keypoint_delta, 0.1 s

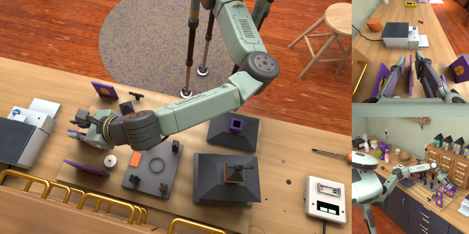R -272 581 223, -81 54 22, 26 0 97, 24. Base. Camera 713, -1 91 41, 100 1 0

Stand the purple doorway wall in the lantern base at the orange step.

R500501500500500500500500500 B500500500
